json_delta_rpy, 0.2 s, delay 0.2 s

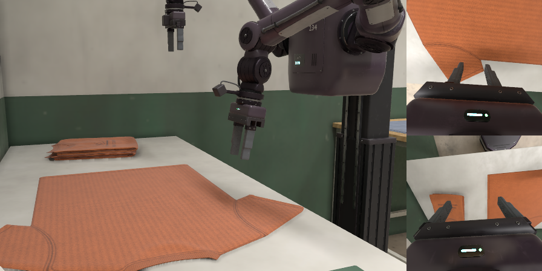R 450 -370 423, 0 0 -100, 0 100 0, 110. L 444 177 137, 17 0 -98, 0 -100 0, 50. Base. Camera 859 1048 341, -34 -93 -16, -94 34 0

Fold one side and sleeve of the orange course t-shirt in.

{"right": {"position": {"x": -0.1, "y": 0.3, "z": 0.1}}, "left": {"position": {"x": -23.0, "y": 12.4, "z": -18.4}, "rotation": {"roll": 0.2, "pitch": -3.1, "yaw": 2.7}}}
